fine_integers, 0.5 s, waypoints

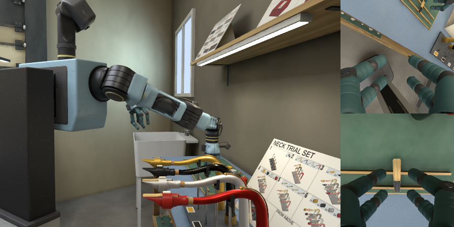R 589 -344 73, 0 0 -100, -77 -64 0, 30, tips 19 -23 131, 19 23 131, -19 23 131, -19 -23 131. L 496 -1 275, -4 -49 -87, -32 -82 47, 31, tips 19 24 131, 19 -23 131, -19 -23 131, -19 23 131. Base. Camera -541 -808 427, 85 52 -7, 53 -85 1
58947,-34420,7285,-28467,13275,23,3046,1853,-2322,13082,1857,2344,13140,-1857,2289,13127,-1857,-2327,13130,49624,-137,27478,25941,-4371,639,3065,1860,2355,13101,1857,-2330,13119,-1857,-2295,13100,-1857,2337,13105,0,0,0

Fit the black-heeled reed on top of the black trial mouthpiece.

58947,-34405,3360,-28462,13270,9,3049,1853,-2256,13126,1857,2320,13158,-1857,2297,13144,-1857,-2333,13147,49531,-148,27527,25943,-4375,658,3037,1859,2414,13101,1857,-2300,13113,-1857,-2301,13094,-1857,2347,13099,-4,-1,-1
